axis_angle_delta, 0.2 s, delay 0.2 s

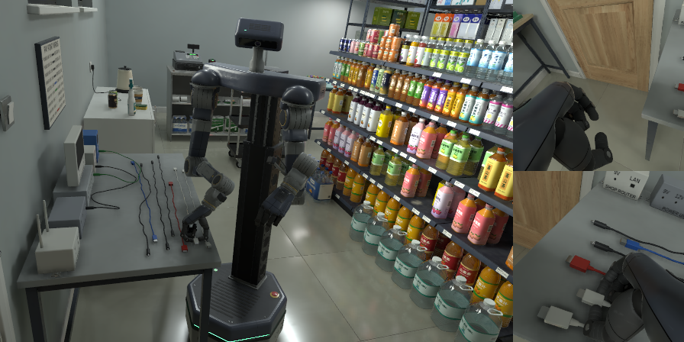R 456 28 -5, 26 26 -93, 70 -72 0, 8, tips 18 27 105, 19 57 107, 6 44 74, -10 41 66, -22 40 59. L 438 269 154, 0 -34 -94, -100 0 0, 9, tips 18 -29 106, 18 -64 108, 7 -43 74, -10 -41 66, -21 -39 59. Base. Camera 1408 675 752, -85 -38 -37, -45 89 10

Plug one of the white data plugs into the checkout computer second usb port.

right position: -0.2 0.1 -0.7; rotation: -0.60 0.80 0.09 0.6; gripper: 0.0; thumb: 0.2 2.1 -0.9; index: 0.4 -1.7 -1.1; middle: 0.0 0.0 -0.3; ring: 0.0 0.0 -0.3; little: 0.0 0.0 -0.3
left position: 0.0 0.0 0.0; gripper: 1.0; thumb: 0.0 0.1 0.0; index: 0.0 0.0 0.0; middle: 0.0 0.0 0.0; ring: 0.0 0.0 -0.1; little: 0.1 0.1 -0.1
base: 0.0 0.0 0.0
